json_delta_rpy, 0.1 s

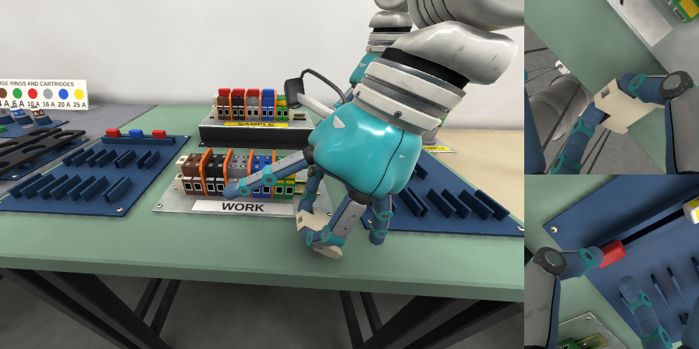R 566 -142 56, 0 0 -100, -95 -31 -1, 22, tips 0 -18 123, 96 0 108, 0 17 123, -90 0 114. L 312 -21 40, -3 33 -94, 100 6 -1, 22, tips 0 18 122, 91 0 113, 0 -17 122, -86 0 116. Base. Head 7 36. Camera 164 11 207, 80 11 -59, 13 -99 0

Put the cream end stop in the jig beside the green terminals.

{"right": {"grip": 0.18}, "left": {"position": {"x": -0.1, "y": -0.8, "z": -0.1}, "rotation": {"roll": 0.1, "pitch": -0.1, "yaw": 0.0}, "grip": 0.15}}
